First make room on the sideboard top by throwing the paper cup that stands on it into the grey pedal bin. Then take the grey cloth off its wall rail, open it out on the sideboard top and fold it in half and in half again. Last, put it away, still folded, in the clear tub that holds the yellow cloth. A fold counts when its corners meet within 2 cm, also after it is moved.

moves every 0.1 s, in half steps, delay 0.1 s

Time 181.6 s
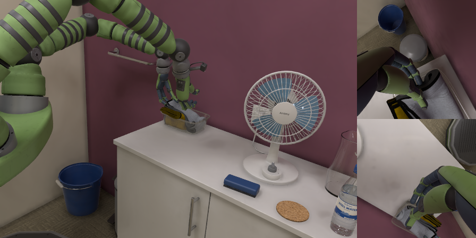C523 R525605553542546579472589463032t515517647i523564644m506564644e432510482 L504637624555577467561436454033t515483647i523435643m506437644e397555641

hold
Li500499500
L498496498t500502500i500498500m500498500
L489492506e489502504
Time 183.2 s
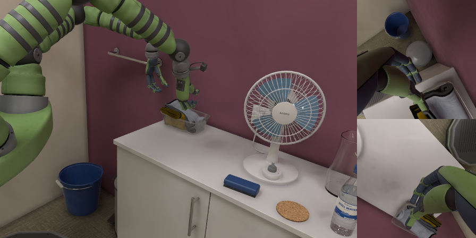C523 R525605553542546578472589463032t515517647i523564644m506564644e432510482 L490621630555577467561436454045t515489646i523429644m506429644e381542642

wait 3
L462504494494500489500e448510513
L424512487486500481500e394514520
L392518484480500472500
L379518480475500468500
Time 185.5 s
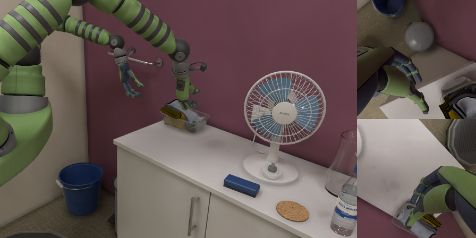C523 R525605553542546578472589463032t515517647i523564644m506564644e432510482 L462625626572552454542415469045t515489646i523429644m506429644e340550645

hold
hold
hold
hold
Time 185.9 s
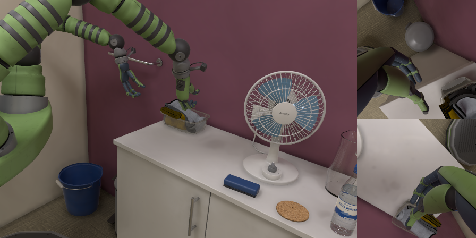C523 R525605553542546578472589463032t515517647i523564644m506564644e432510482 L462625626572552454542415469045t515489646i523429644m506429644e340550645

done
